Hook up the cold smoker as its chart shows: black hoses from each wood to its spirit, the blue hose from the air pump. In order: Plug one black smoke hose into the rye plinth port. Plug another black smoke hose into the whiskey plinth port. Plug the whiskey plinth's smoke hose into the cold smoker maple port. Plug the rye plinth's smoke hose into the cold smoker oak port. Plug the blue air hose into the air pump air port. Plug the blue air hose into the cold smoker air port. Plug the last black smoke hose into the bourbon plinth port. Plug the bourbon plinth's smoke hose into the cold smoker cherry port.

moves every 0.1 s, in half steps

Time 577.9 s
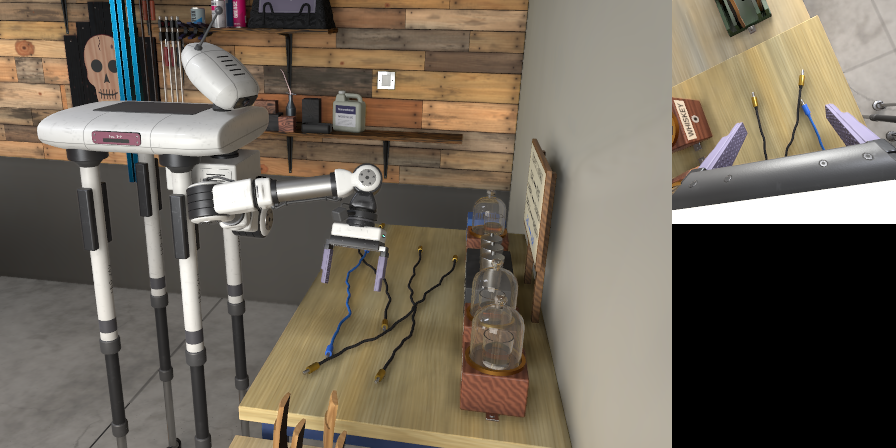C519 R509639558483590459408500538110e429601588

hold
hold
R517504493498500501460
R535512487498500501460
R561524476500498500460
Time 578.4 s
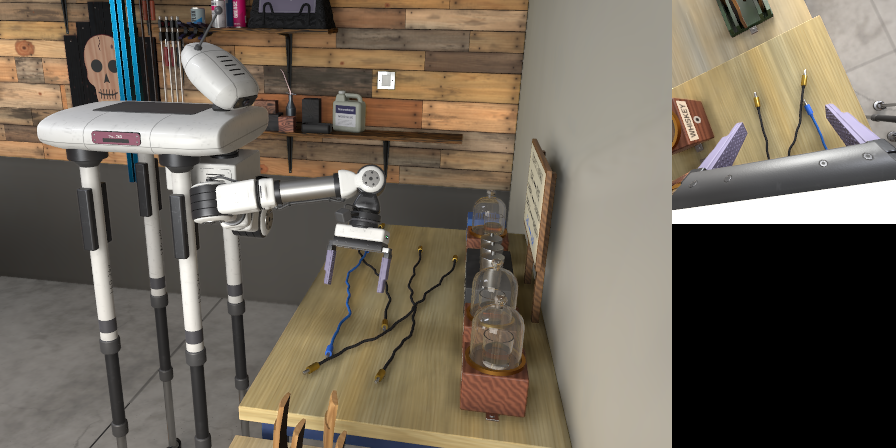C519 R512639557483589459408500538110e432601588

R576534468
R578546461500500500460
R567554459498500501460
R542552465500500500463
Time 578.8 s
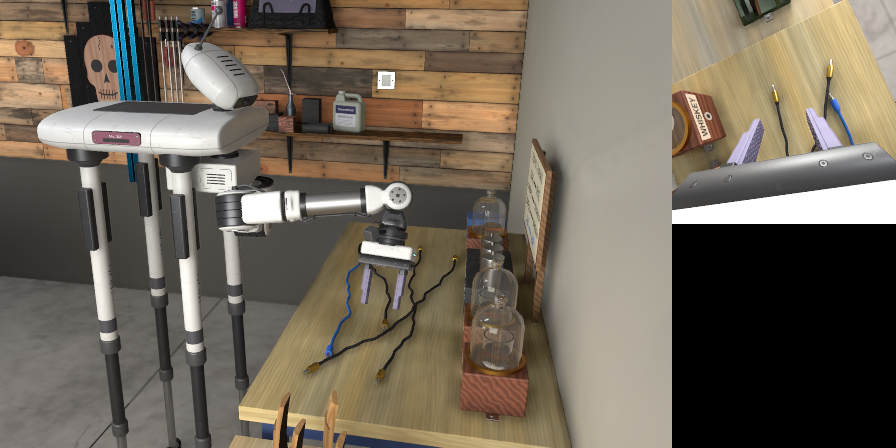C519 R526647550482589459408499538052e447606586

R518540477
R502522489
R499508496
hold
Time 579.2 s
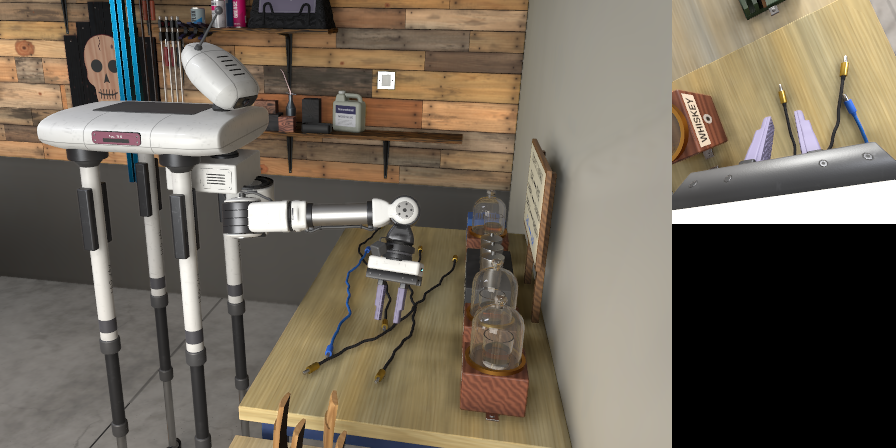C519 R529653547483590459407500538030e449609585

hold
R498514494
R495530486
R492548479
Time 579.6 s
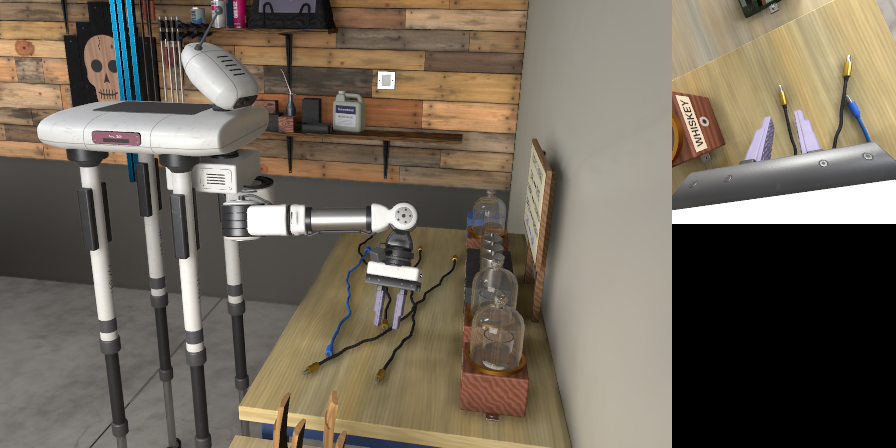C519 R528657545483590459407500538030e448610585

R492556471
R492562471500498500500
R492562471
R491564474
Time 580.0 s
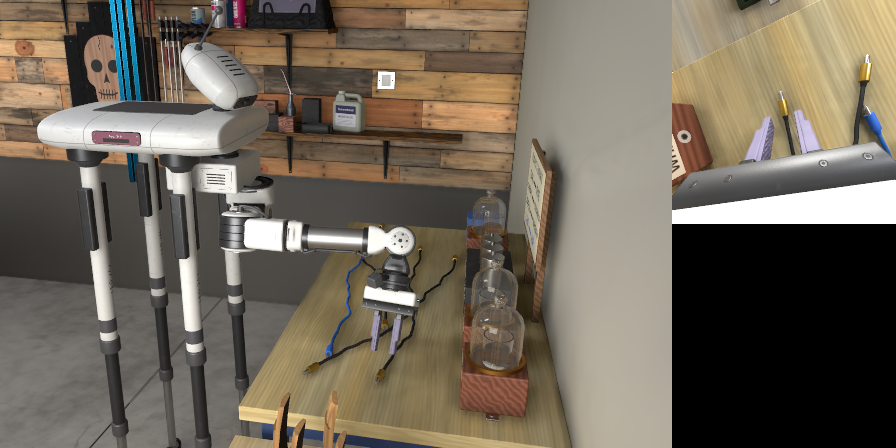C519 R526669539483590459407500537030e447616583

R493562476
R494554485
R496540491
R498522497
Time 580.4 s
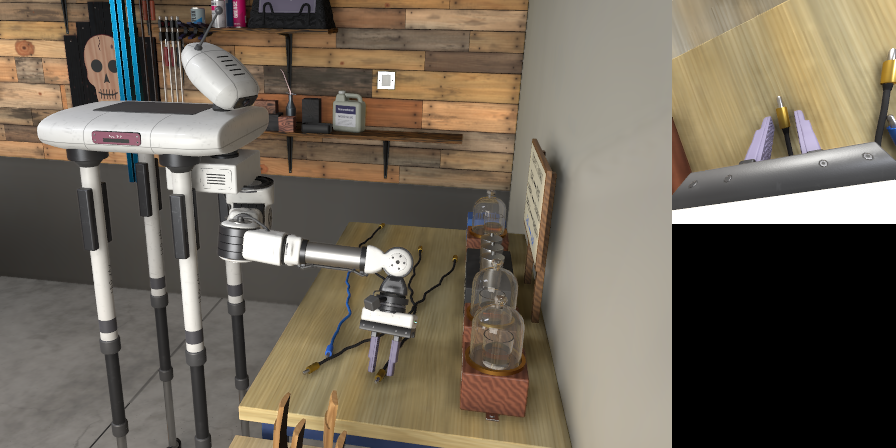C519 R525679536483590459407500537030e447621582

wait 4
R500500500
R500502500
R502506499
R500508500
R500500500
hold
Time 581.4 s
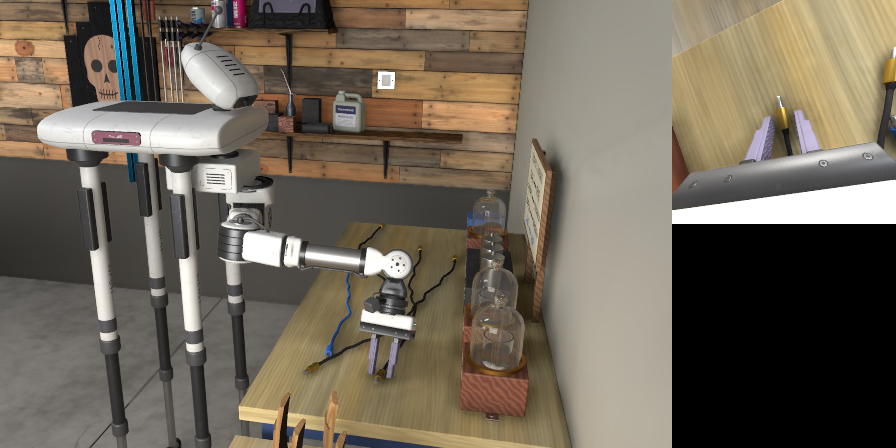C519 R525679536483590459407500537030e447622582

hold
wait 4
R500500500499500498470
hold
hold
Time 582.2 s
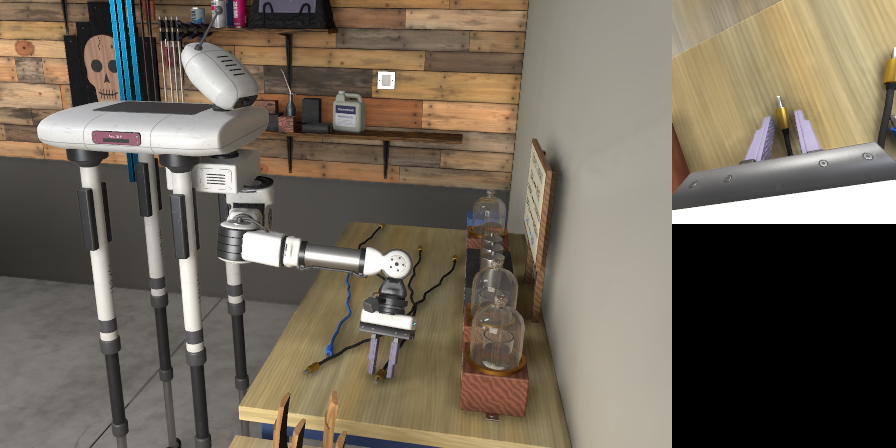C519 R525679536484590459407500537030e446622582

hold
hold
hold
hold
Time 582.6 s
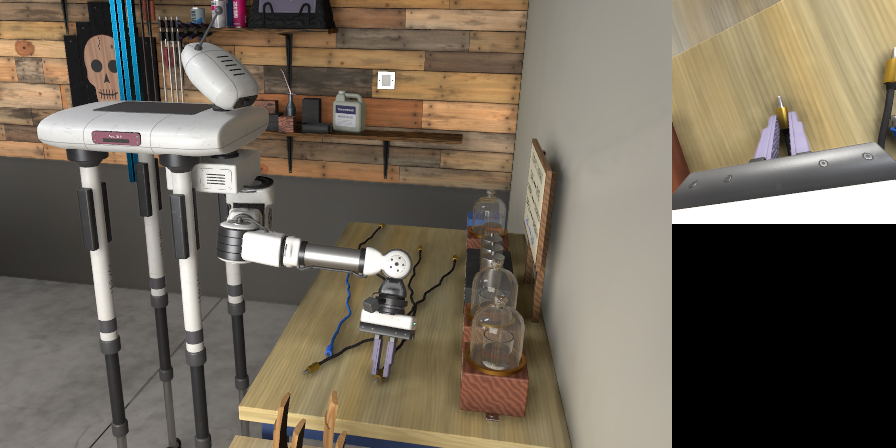C519 R525679536484590459407500537014e446622582

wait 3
R500484500
R502468503498498501500
R506450508498488501500
R512446516500478500500
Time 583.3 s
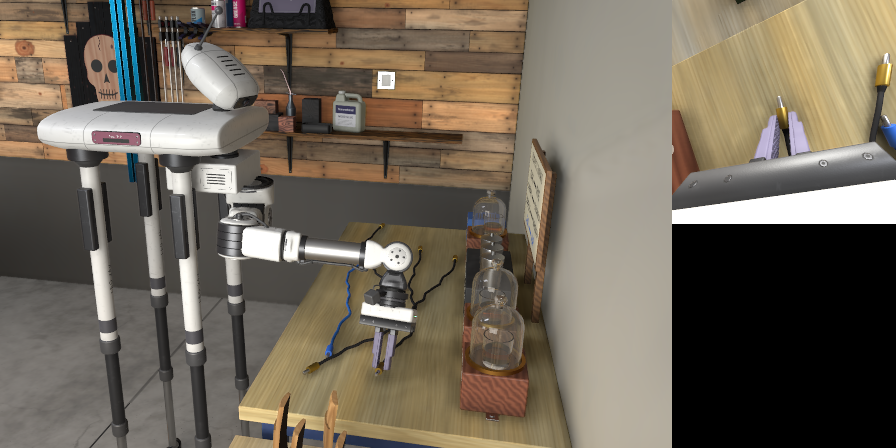C519 R526674537485589458406500534014e446619582

R517452520500468500500
R521466522500464500500
R520478525500462500500
R523484528500460500500
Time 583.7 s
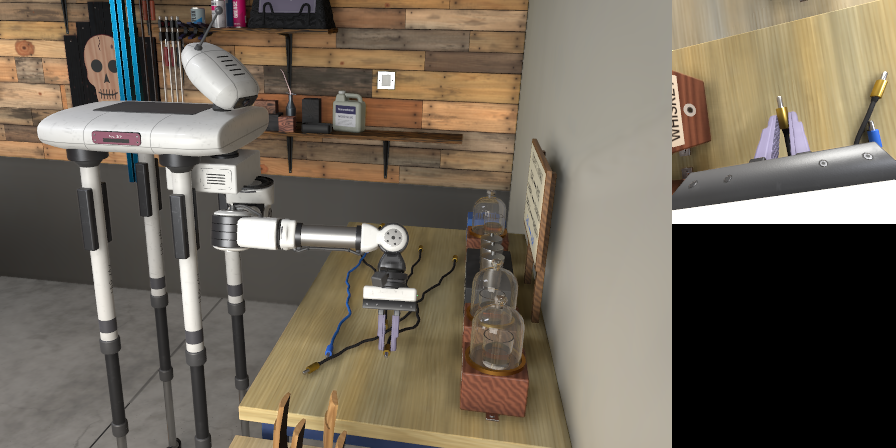C519 R529666541495589455401500512014e442615583

R524488530500460500500
R525492531500460500500
R523494533500460500500
R524496534500460500500
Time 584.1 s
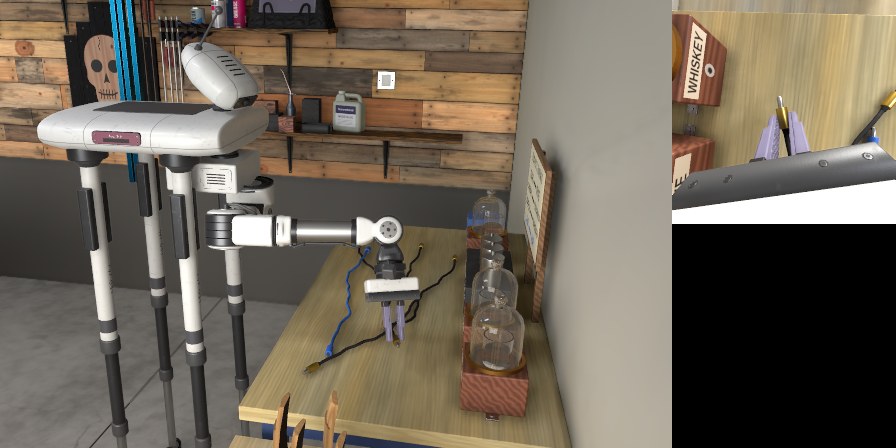C519 R534664547507589456401500484014e439615583

R525498531500460500500
R525500531500460500500
R523502533500460500500
R524502534500460500500
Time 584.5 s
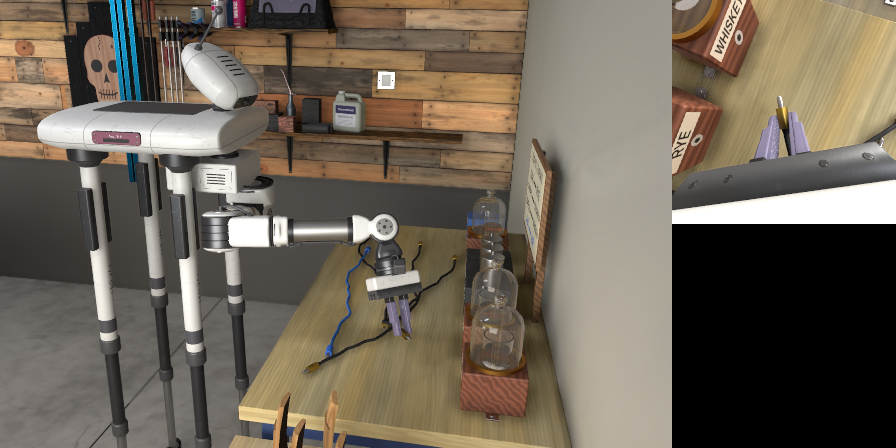C519 R539664554519589459410499457014e437616583

R524502534502460499500
R526502536502460499500
R524504534500460500500
R525504531500460500500
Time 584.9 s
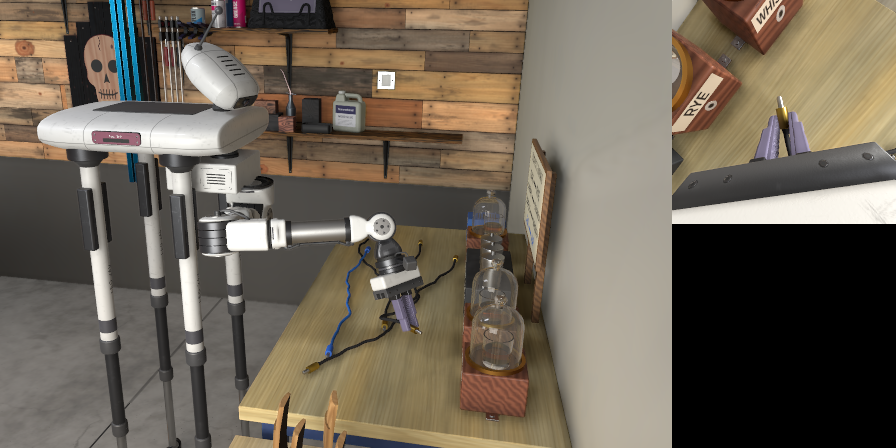C519 R544665561529590466425500434014e435618582

R526506533500460500500
R528506532500460500500
R529506531499460498500
R528506529499462498500
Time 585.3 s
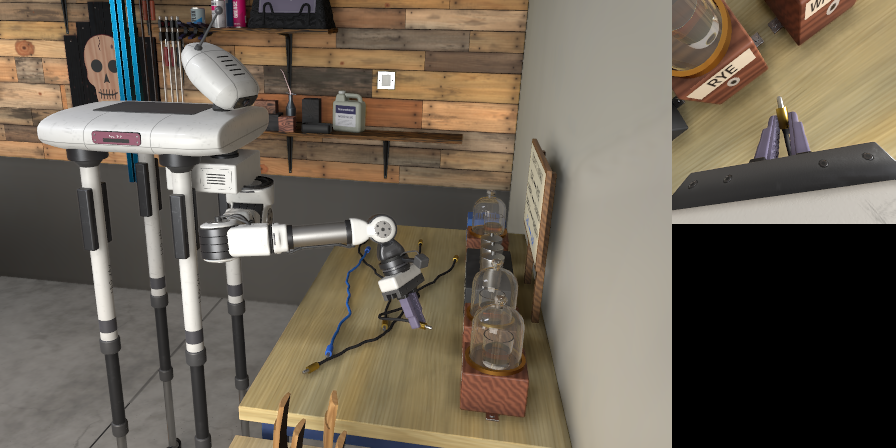C519 R549666567537590476446500416014e436622582

R530508528500462500500
R532510524500462500500
R537514520500462500500
R539516516500468500500
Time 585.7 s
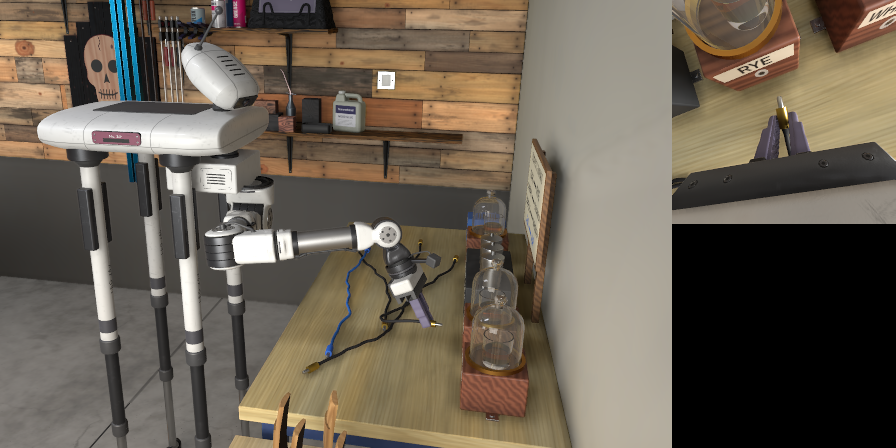C519 R556668572542590486470500405014e440626581

R539516509500480500500
R533516501500492500500
R520510498
hold
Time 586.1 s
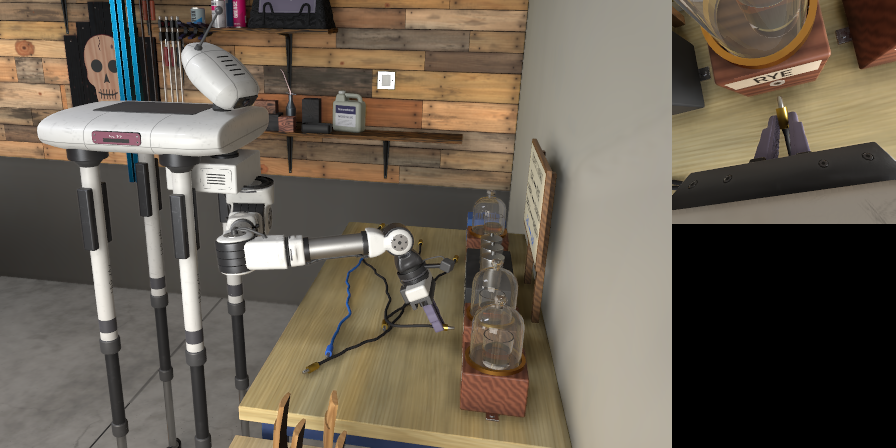C519 R562671573543590491479500402014e446628581

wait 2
R500500500
hold
R506502498500498500500
R514502495
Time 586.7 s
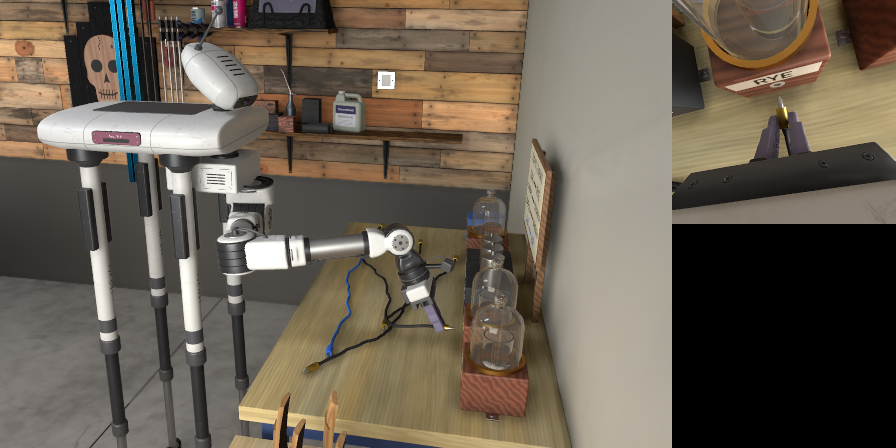C519 R563671573544590491479500402014e446628581

R518502494
R517500496
R515500497
R515500497
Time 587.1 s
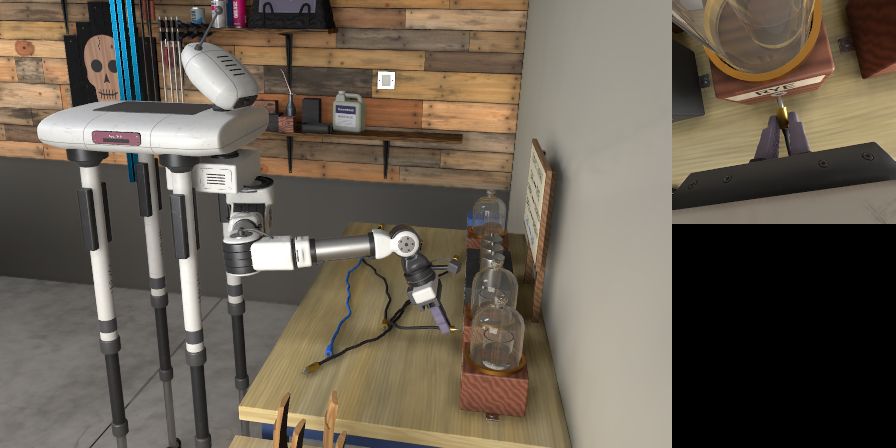C519 R566672572544590491480500402014e450629581

R510500497
hold
hold
hold
R509498499
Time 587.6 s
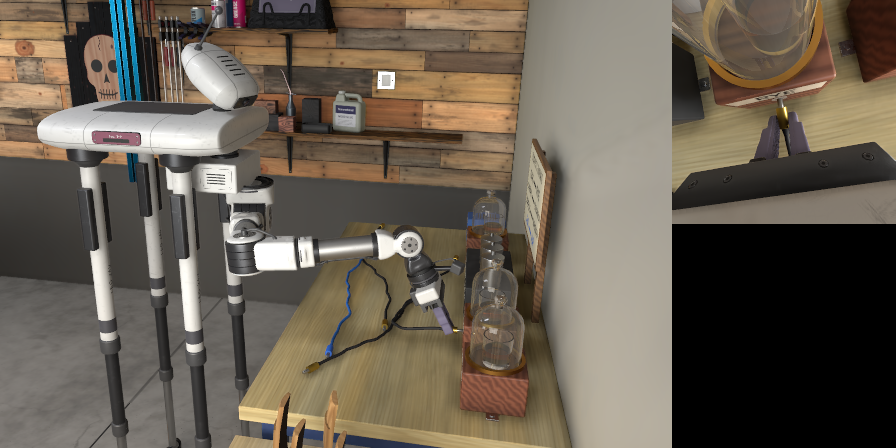C519 R567672571543590491480500402014e451629581

R518498497
R523498498498500494500
R529498499497498490500
R529496499
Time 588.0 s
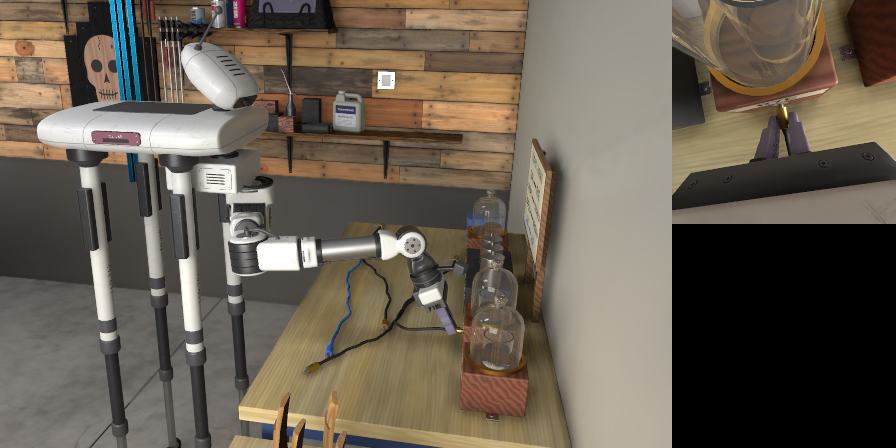C519 R569672571544589491480500402014e453629581

R536496499499498491500
hold
hold
hold
R513496501498500494500
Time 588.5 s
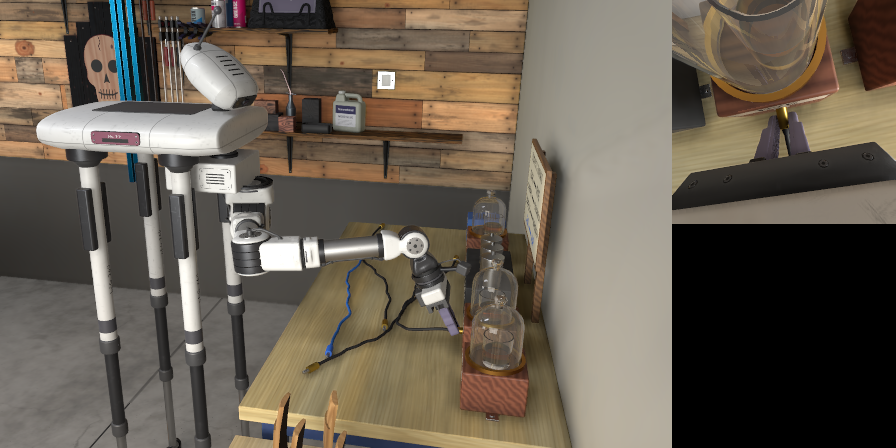C519 R570672571543590491480500402014e454629581

R503498500499500498500
R497498500500500500500
R496498501
R494498502
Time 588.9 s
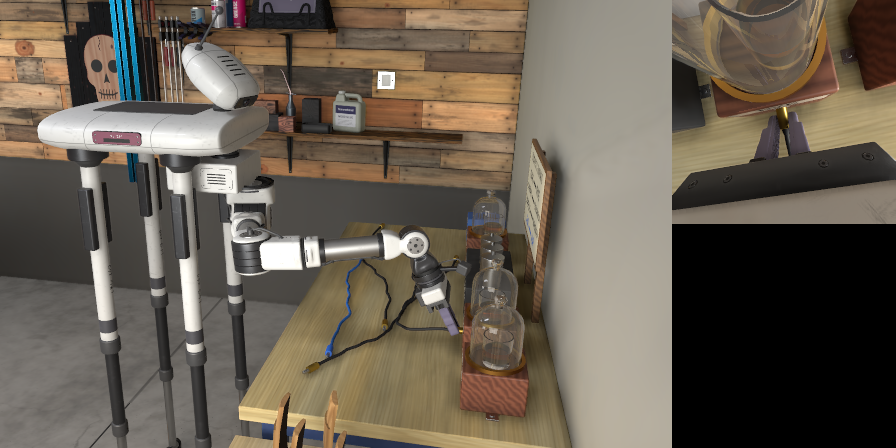C519 R570672571543590491480499402014e454628581

hold
hold
R498498501500500500514
R501498502
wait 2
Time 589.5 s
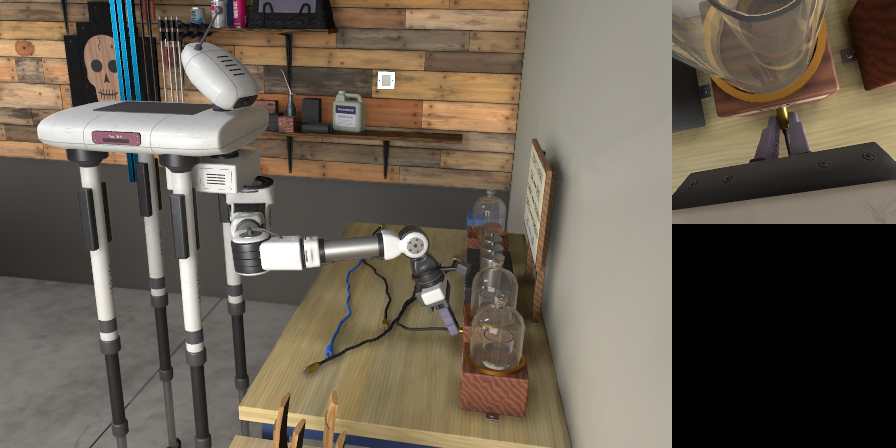C519 R570672571543590491480499402014e454628581

hold
hold
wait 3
R487490502
R474478504
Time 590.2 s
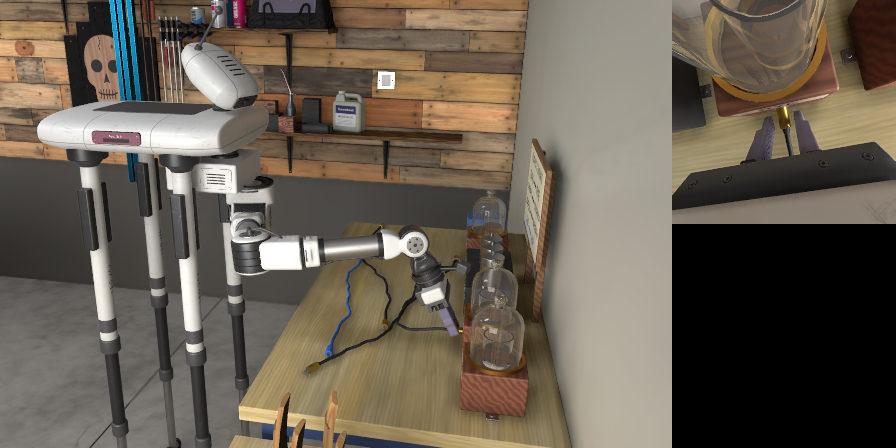C519 R570671571543590491480500402028e453628581

R452466502500508500500
R440464499500518500503
R441470493500528500500
R450478492502534499500
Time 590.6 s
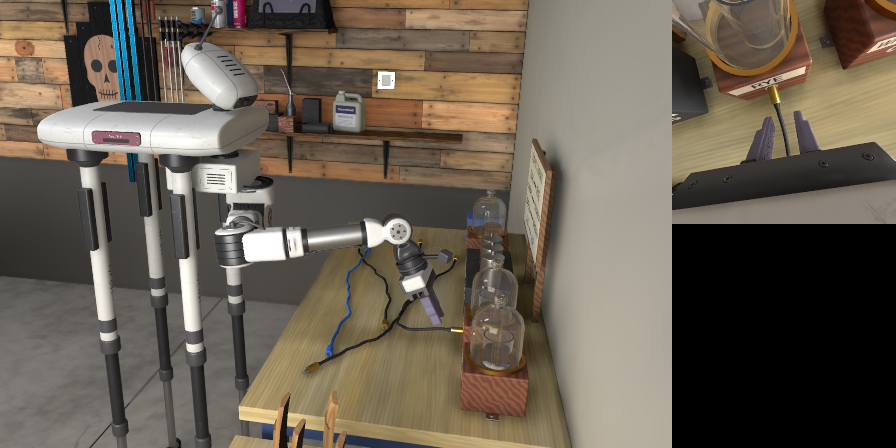C519 R559665571542589486469499405028e444623581

R456488490502538499500
R459490487500540500503
R458492486500540500500
R458492486500540500500
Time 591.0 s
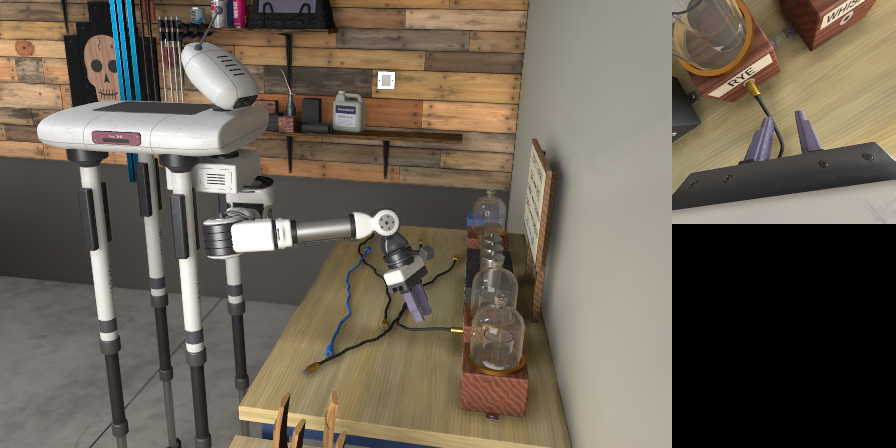C519 R551662568538589475445500416031e438619582

R457496484501540502500
R460498485501540502500
R458500483500540500500
R457500484500540500500
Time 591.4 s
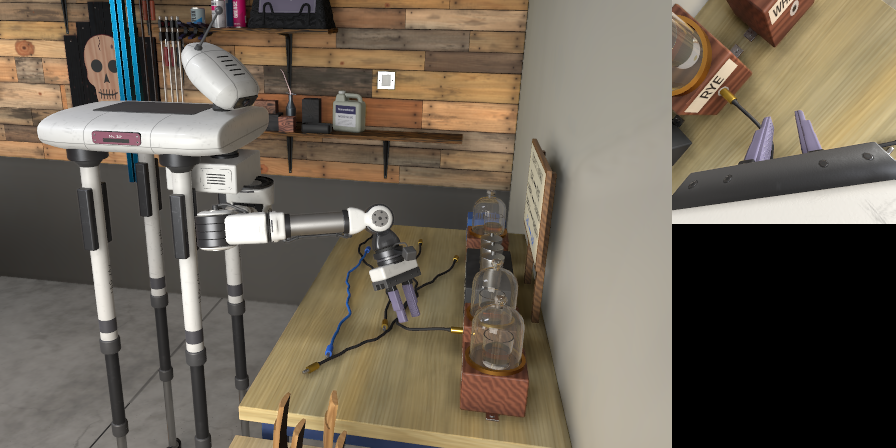C519 R542662565529589466424500435031e434615583

R457498484500540500500e485492503
R457500484500538500500e488492504
R457500481502540499500
R458500483501540502500
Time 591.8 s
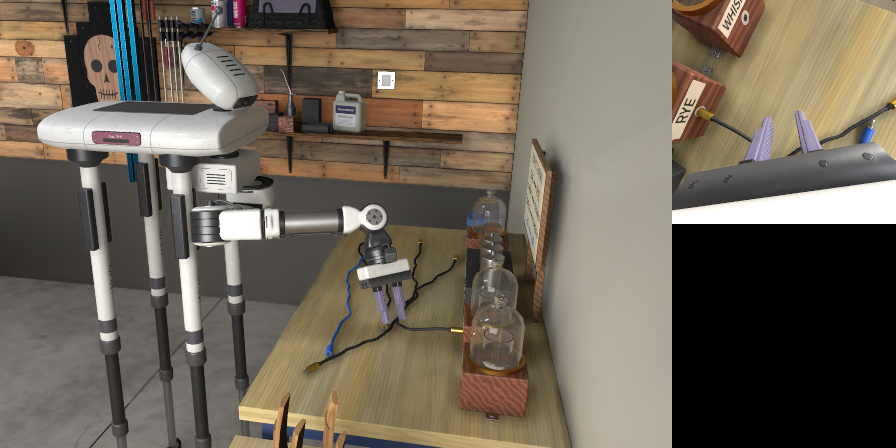C519 R533662562519589459409500458031e431613584

R457500484501540502500
R457500484500538500500
R455502485500540500500
R457502484500540500500
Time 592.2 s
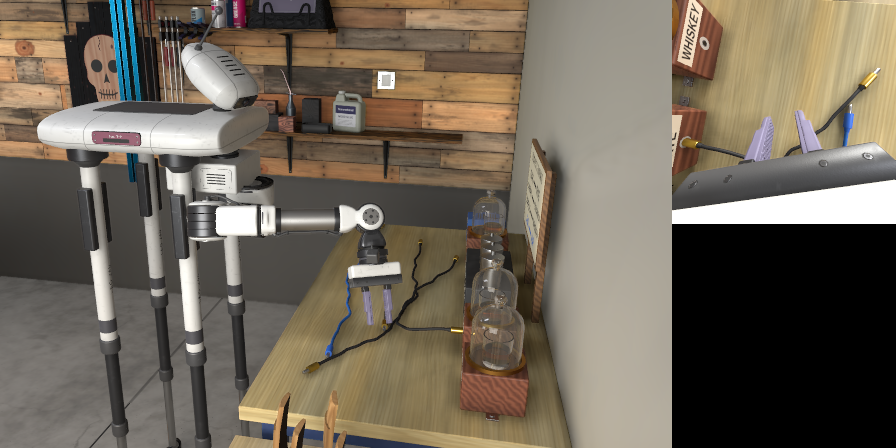C519 R525661559507589455401500484031e429610585

R458502486501540502500
R457500484500540500500
R456500487500540500500
R455500485500540500500
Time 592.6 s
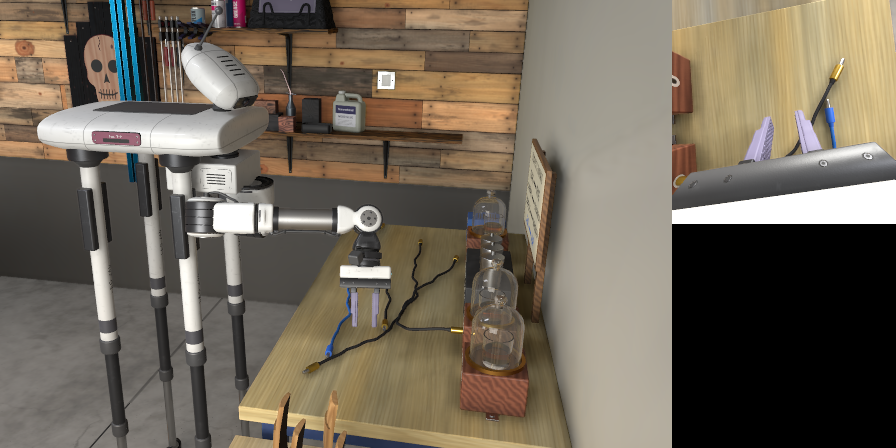C519 R516662556495589455401501512031e428608586

R455502485501540502500
R457502484501540502500
R458504486500540500500
R459504487500538500500
